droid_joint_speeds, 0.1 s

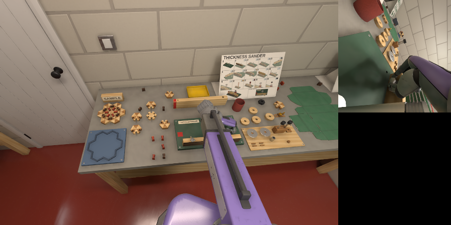R joints -20 74 93 -52 -99 82, 559 19 47, -34 -38 -86, 41 -88 23, 0, tips 15 35 122, 16 62 122, 7 32 77, -8 29 70, -16 30 61. Torso joints 697. Base. Camera 26 197 829, 57 20 -80, 33 -94 0

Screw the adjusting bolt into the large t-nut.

[-0.07, -0.08, 0.002, -0.22, -0.05, 0.17, 1.00, 0.002, 0.012, -0.012, 0.000, 0.000, 0.000, 0.000, 0.003, -0.012, 0.001, -0.003, -0.010, 0.000, 0.000, 0.000, 0.000, 0.000, 0.000, 0.00]
